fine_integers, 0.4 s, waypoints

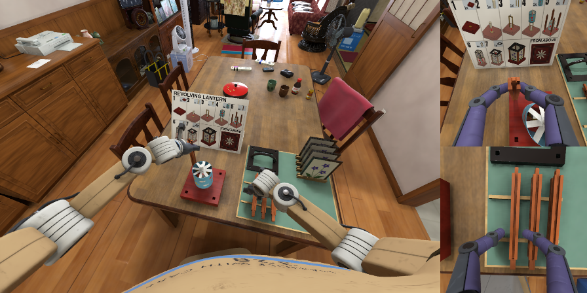R 369 -218 782, 24 -10 -97, -38 -93 0, 30, tips 0 -24 146, 0 23 146. L 559 43 949, 64 -27 -72, -38 -92 0, 11, tips 0 15 145, 0 -12 146. Base. Head -9 51. Camera 91 -12 1506, 62 -10 -78, -16 -99 0
36873,-21845,78235,30105,-5876,3966,3032,0,-2371,14606,0,2321,14626,55866,4278,94885,27322,-5407,10969,1072,0,1494,14461,0,-1238,14557,0,0,0,-1576,8909

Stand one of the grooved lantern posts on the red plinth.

36874,-21846,78233,30106,-5876,3965,3068,0,-2368,14608,0,2328,14622,55961,4168,94270,27317,-5409,10973,55,0,-1176,12956,0,2673,11942,-3,-5,-4,-1588,8918
